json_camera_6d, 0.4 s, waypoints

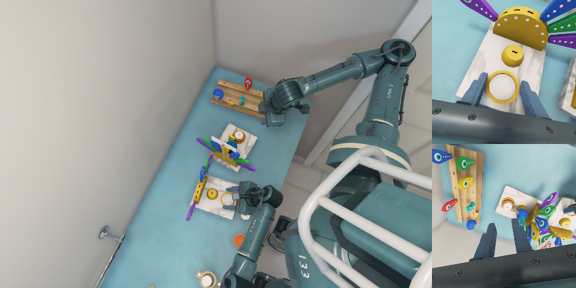R 161 -91 1018, -17 21 96, 8 98 -20, 27. L 45 204 1137, -63 16 76, 19 -91 36, 56. Base. Camera 1163, -4 -37 -93
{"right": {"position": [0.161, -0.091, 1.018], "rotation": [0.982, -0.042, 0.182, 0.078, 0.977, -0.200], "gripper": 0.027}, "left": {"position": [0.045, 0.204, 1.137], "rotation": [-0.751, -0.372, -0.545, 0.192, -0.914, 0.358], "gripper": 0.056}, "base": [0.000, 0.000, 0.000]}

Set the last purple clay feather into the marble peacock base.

{"right": {"position": [0.213, -0.129, 1.085], "rotation": [0.959, 0.227, 0.170, -0.173, 0.944, -0.282], "gripper": 0.027}, "left": {"position": [0.042, 0.213, 1.142], "rotation": [-0.765, -0.367, -0.529, 0.181, -0.911, 0.370], "gripper": 0.047}, "base": [0.000, 0.000, 0.000]}
